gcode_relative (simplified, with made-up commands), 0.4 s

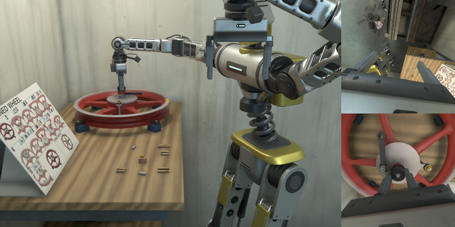R 324 -659 164, 0 0 -100, 18 98 0, 35. L 340 350 433, 0 0 -100, 89 -46 0, 110. Base. Camera 799 1035 616, -38 -87 -32, -92 40 -1

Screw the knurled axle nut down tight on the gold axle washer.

T1 G91 G1 X0.0 Y0.0 Z0.0 A0.0 B0.0 C-0.1 S45.7
